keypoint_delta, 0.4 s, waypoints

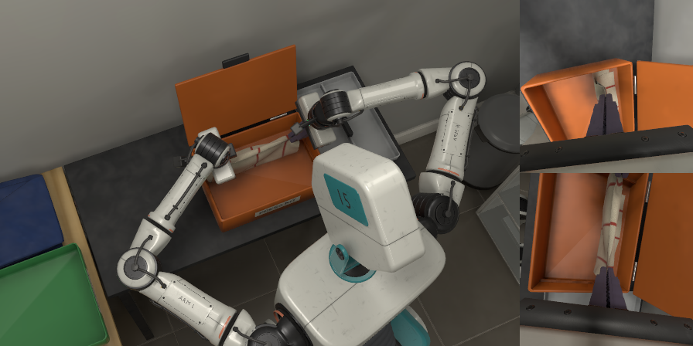R 149 1516 814, -28 94 19, -38 -29 88, 2. L -42 1516 733, 6 94 34, -38 -29 88, 2. Base. Camera 1636, 3 91 42, 100 -4 0

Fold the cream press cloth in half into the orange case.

R517557461507503484504503493 L516557460506507484502502491 B499500500
